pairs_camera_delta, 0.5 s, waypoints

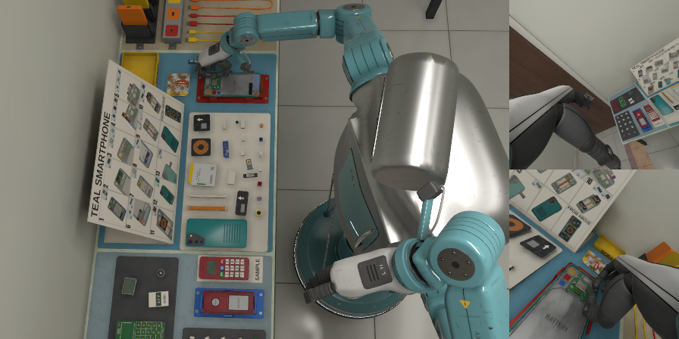R -120 -278 1624, 4 43 90, -100 -3 5, 4, tips 17 32 106, 18 60 108, 7 43 69. L 140 161 798, 4 31 95, 97 -24 4, 96, tips 15 12 123, 21 -106 124, 4 -106 125. Base. Camera 2296, -4 -32 -95

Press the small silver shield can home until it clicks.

R: position x=+0 y=-11 z=-10 rotation rx=+0.0 ry=-0.2 rz=-0.5 grip=-1 thumb thumb_x=+0 thumb_y=+0 thumb_z=+0 index index_x=+0 index_y=+0 index_z=+0 middle middle_x=+0 middle_y=+0 middle_z=+5 | L: position x=+0 y=+0 z=+0
